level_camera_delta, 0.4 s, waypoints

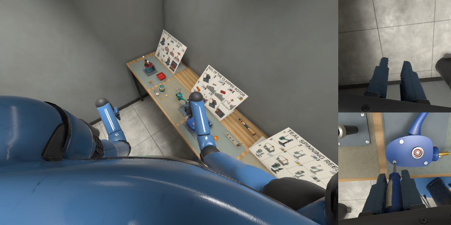R 156 757 391, 0 100 0, 67 0 -74, 24. L -410 804 383, 0 100 0, -95 0 -31, 23. Base. Camera 936, 0 88 48, 100 0 0

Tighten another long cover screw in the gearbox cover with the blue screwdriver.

R500505499500444500476 L500500500 B500500500
